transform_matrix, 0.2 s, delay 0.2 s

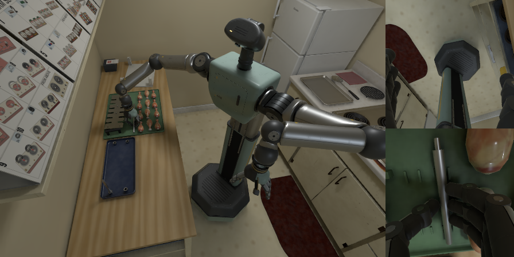R 417 -585 24, -5 4 -100, -86 51 6, 9, tips 0 -22 145, 23 4 143, 0 4 144, -23 4 144. L 354 341 331, 0 0 -100, 48 -88 0, 126, tips 0 76 145, 23 -74 147, 0 -74 147, -23 -74 147. Base. Camera 800 462 1106, -46 -49 -74, -74 67 1
right matrix: -0.516 -0.855 -0.047 0.417 -0.857 0.515 0.035 -0.585 -0.006 0.058 -0.998 0.024; gripper: 0.009; thumb: 0.000 -0.022 0.145; index: 0.023 0.004 0.143; middle: 0.000 0.004 0.144; ring: -0.023 0.004 0.144
left matrix: 0.876 0.482 -0.002 0.354 0.482 -0.876 0.004 0.341 0.000 -0.004 -1.000 0.331; gripper: 0.126; thumb: 0.000 0.076 0.145; index: 0.023 -0.074 0.147; middle: 0.000 -0.074 0.147; ring: -0.023 -0.074 0.147
base: 0.000 0.000 0.000

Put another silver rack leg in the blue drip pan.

right matrix: -0.515 -0.856 -0.053 0.417 -0.857 0.513 0.040 -0.585 -0.007 0.066 -0.998 0.021; gripper: 0.006; thumb: 0.000 -0.029 0.146; index: 0.023 -0.007 0.136; middle: 0.000 -0.006 0.136; ring: -0.023 -0.006 0.136
left matrix: 0.876 0.482 -0.003 0.354 0.482 -0.876 0.003 0.340 -0.001 -0.004 -1.000 0.331
